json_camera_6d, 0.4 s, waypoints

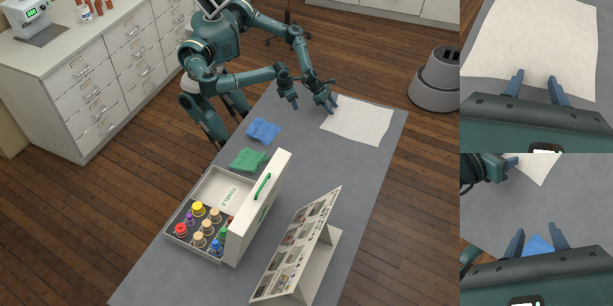R 287 -225 1757, 37 55 75, 25 71 -65, 49. L 516 -221 1935, 64 71 30, -49 67 -56, 49. Base. Camera 1343, -8 -67 -74
{"right": {"position": [0.287, -0.225, 1.757], "rotation": [0.894, -0.431, -0.124, 0.253, 0.713, -0.654], "gripper": 0.049}, "left": {"position": [0.516, -0.221, 1.935], "rotation": [0.594, -0.211, -0.776, -0.489, 0.671, -0.557], "gripper": 0.049}, "base": [0.000, 0.000, 0.000]}

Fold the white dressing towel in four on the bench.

{"right": {"position": [0.287, -0.225, 1.757], "rotation": [0.894, -0.431, -0.124, 0.253, 0.713, -0.653], "gripper": 0.049}, "left": {"position": [0.516, -0.218, 1.938], "rotation": [0.594, -0.211, -0.776, -0.490, 0.671, -0.557], "gripper": 0.049}, "base": [0.000, 0.000, 0.000]}
